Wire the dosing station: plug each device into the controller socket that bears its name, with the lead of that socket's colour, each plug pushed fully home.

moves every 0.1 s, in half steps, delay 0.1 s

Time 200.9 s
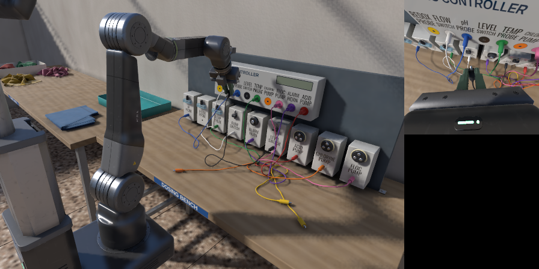C525 R525583526525585547589498455013e449515434

R405574438490464502500
R407578439491464505500
R410582440491464505500
R417590445491466505500
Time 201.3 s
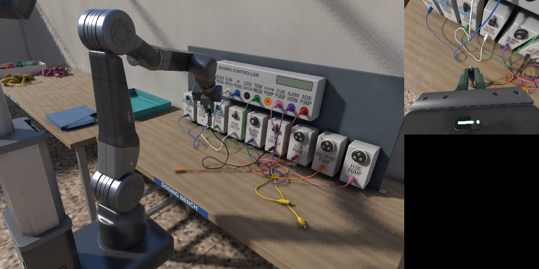C525 R505600512510588546598498482013e441513422

R426598453492470503500
R452612471494474504500
R479620493496480505500
R511616524501492503500
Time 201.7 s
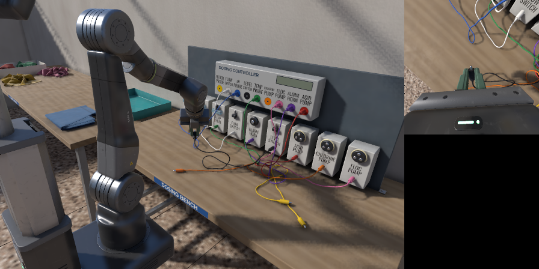C525 R491626504497591542600501505013e444514427

R538602549508502501500
R553576559513512499500
R557550559514516497500
R541534541512514498500
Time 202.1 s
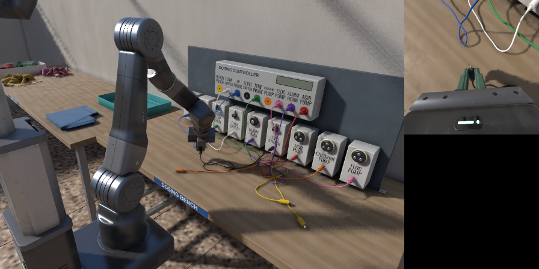C525 R501644516500587549600501499013e458520447

R522528520507508499500
R508516508
R502504501501500498517
hold
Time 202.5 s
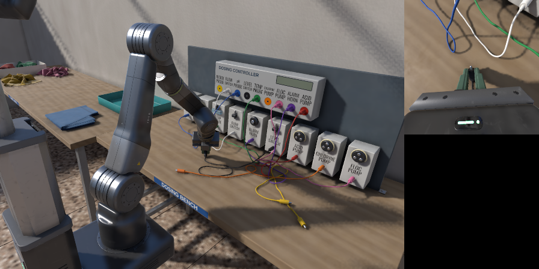C525 R504648519502586551600500495013e461522451

hold
hold
hold
hold
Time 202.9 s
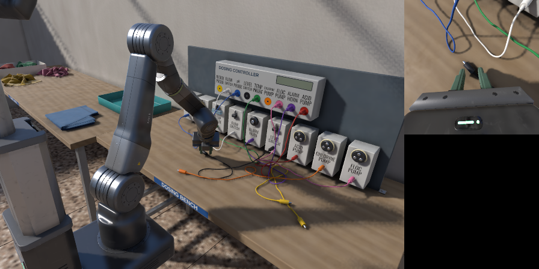C525 R504648519503586551600500496030e461522451

R498498499
R498498499
R498492499500494500500
R501486498502484501500
R503482499502474501500
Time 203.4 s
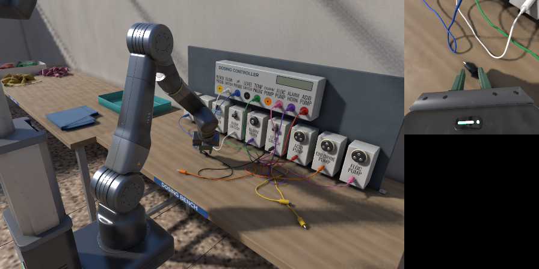C525 R504647519500586552600500501030e462522450

R503480497500462500500
R502484496500454500500
R502492494500450500500
R502496494500452500500
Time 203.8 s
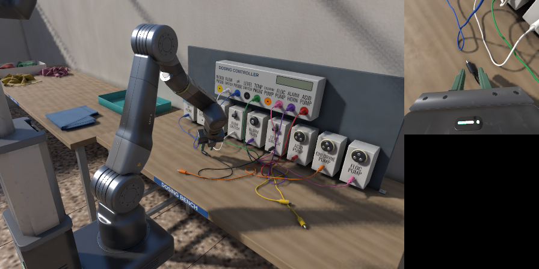C525 R505644518486586550596500528030e465523450

R502498494500458500500
R502498496500468500500
R501500498500480500500
R501500498500490500500
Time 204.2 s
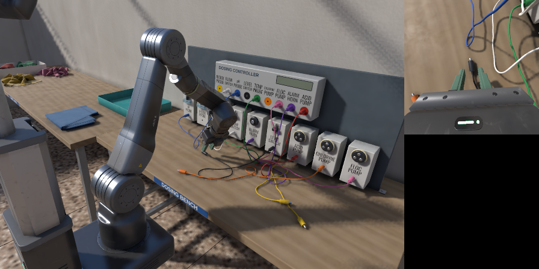C525 R506644518472586544584500554030e470525453

hold
hold
R498498499
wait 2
R496506500
R493514506500498500500
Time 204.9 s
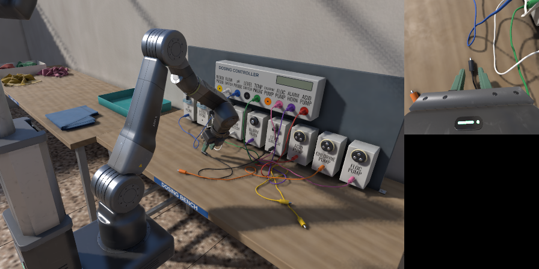C525 R506644518471586543583500556030e471526453

R491524511500496500500
R490530513500496500500
R489526511
R492516508
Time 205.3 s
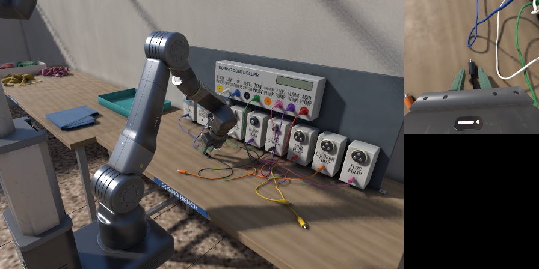C525 R504649520470586542581500558030e472528457

R495506502
R498502499
hold
R501500498500500500470
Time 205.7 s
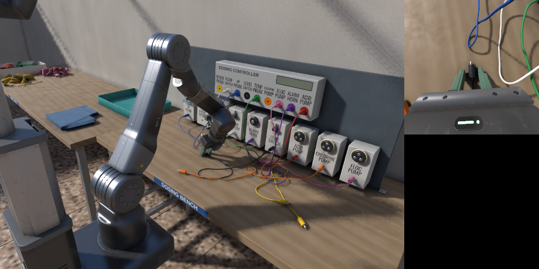C525 R503651521470586542581500558030e473529459

hold
hold
R498500499
hold
hold
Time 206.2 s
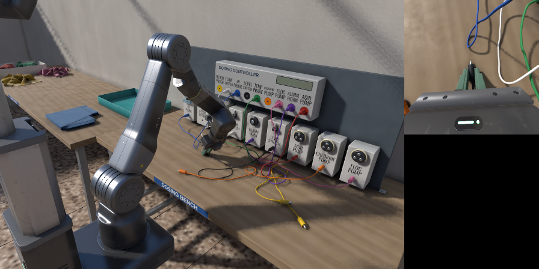C525 R503651521470586542581500558013e473529459

hold
hold
R497486497
R492472492498498499500
R476460475493492497500
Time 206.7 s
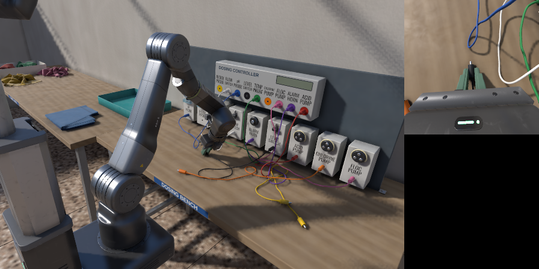C525 R503649521470586542581500558013e473529458

R459454454485488494500
R446446433481486490500
R443434426478486491500
R465412448484498497500
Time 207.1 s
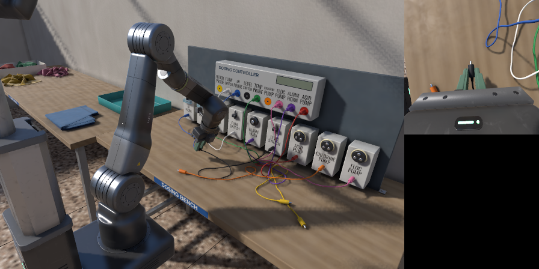C525 R494639510472591529576503565013e462522449

R494390482491516505500
R521382511499530508500
R541384526505540509500
R561400535507554505500
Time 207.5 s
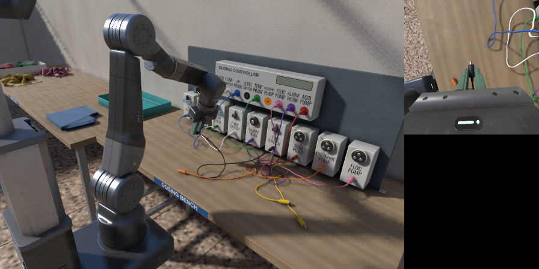C525 R494615508473592529584508553013e451516436

R575418538505566498500
R580430541505572493500
R579434538506574492500
R578442537507574490500
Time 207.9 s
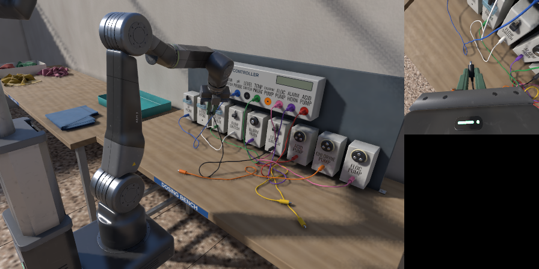C525 R510598516492591541600505507013e450515432

R578448537507574488500
R577456539510572487500
R576468541512570488500
R571492543510560491500
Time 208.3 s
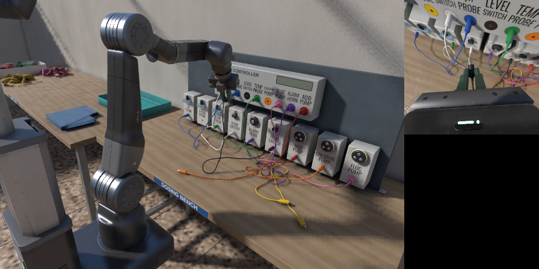C525 R527587524523588542589499454013e450515434

R561514546509546495500
R547518537507528499500
R530510526504512500500
R513502510503504499500
